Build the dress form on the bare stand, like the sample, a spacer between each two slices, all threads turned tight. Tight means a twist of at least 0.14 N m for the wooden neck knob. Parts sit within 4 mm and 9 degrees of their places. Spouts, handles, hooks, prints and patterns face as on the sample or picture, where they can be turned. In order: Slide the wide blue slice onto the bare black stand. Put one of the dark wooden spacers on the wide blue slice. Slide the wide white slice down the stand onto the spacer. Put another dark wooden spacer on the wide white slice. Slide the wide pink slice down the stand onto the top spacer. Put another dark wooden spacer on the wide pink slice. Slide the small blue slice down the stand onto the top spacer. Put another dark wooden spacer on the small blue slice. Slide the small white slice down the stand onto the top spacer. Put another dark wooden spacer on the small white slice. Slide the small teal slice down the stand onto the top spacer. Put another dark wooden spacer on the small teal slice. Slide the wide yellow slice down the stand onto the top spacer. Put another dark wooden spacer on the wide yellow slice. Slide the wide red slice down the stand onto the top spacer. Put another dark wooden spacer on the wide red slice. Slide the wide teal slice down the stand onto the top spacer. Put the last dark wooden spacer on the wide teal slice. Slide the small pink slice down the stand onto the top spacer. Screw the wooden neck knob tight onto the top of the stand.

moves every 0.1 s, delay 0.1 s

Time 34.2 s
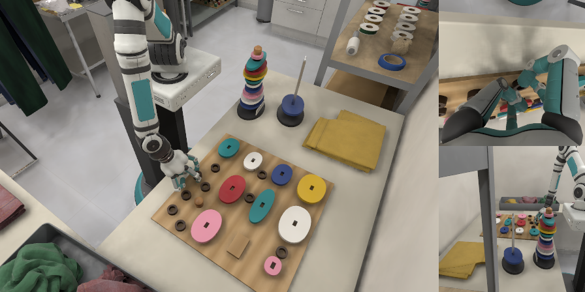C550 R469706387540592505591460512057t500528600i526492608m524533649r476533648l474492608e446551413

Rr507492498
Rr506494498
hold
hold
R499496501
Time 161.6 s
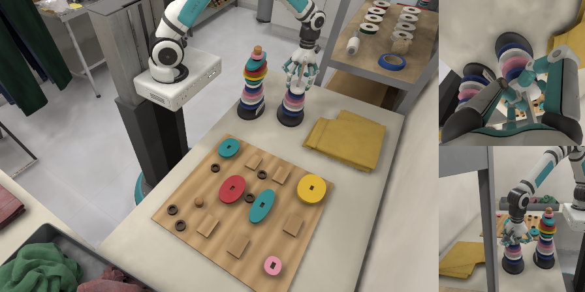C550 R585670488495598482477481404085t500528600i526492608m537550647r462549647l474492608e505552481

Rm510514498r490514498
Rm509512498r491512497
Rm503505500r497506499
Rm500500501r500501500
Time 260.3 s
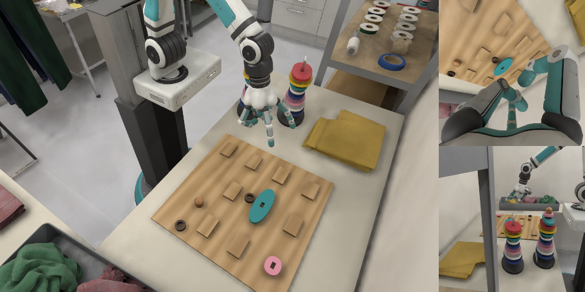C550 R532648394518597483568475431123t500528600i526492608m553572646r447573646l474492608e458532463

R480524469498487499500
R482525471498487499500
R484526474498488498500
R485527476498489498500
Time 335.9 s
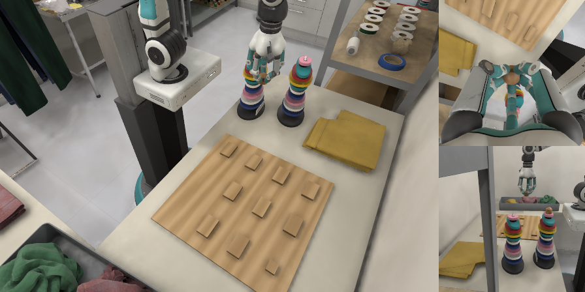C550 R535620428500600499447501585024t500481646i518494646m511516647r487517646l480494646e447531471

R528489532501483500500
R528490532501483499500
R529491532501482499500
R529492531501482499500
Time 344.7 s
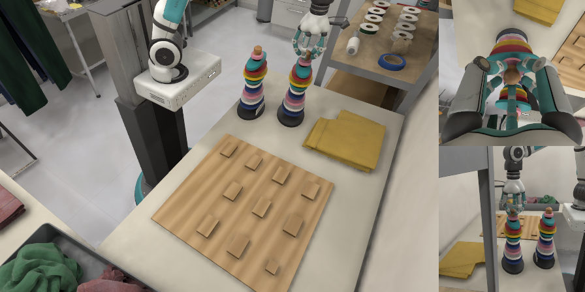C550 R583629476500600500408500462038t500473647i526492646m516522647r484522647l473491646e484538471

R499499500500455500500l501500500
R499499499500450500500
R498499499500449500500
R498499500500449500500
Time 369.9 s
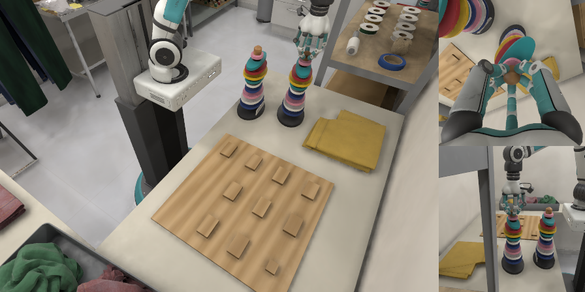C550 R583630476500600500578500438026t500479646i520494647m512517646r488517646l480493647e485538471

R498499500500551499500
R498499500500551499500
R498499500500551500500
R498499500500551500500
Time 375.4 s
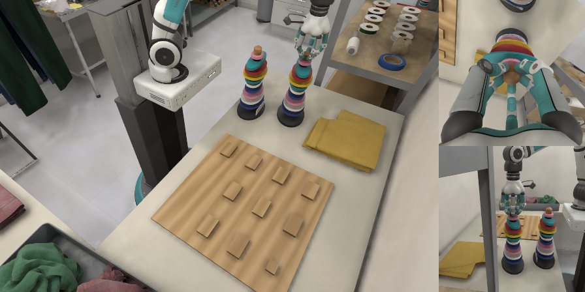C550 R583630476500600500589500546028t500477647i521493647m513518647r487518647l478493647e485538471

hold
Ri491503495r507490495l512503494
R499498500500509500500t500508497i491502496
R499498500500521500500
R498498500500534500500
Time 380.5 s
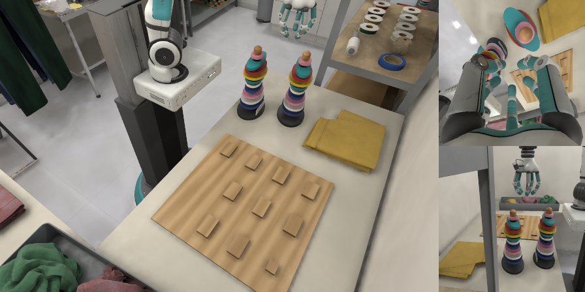C550 R565608476500600500461500408046t500469647i529490646m518524646r482525647l471490647e464532470

hold
hold
hold
hold
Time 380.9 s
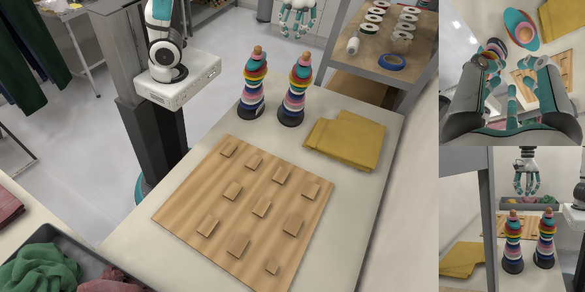C550 R565608476500600500461500408046t500469647i529490646m518524646r482525647l471490647e464532470

done
